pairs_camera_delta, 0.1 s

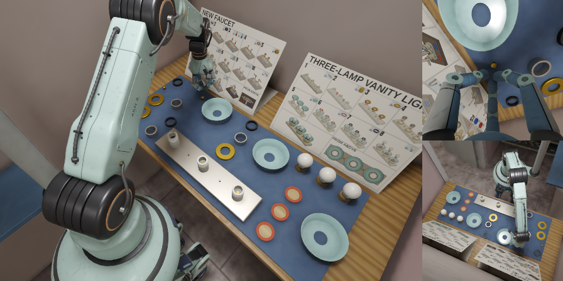R -37 -234 954, 4 58 81, -99 -9 12, 8, tips 0 -16 144, 9 5 142, -9 5 142. Base. Camera 743, -4 -57 -82

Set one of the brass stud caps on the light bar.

position x=-1 y=+8 z=+20 rotation rx=+0.4 ry=-0.2 rz=-0.3 grip=+18 thumb thumb_x=+0 thumb_y=-5 thumb_z=+3 index index_x=+10 index_y=+5 index_z=+5 middle middle_x=-10 middle_y=+5 middle_z=+5 | base forward=+0 left=+0 turn_left=+0.0
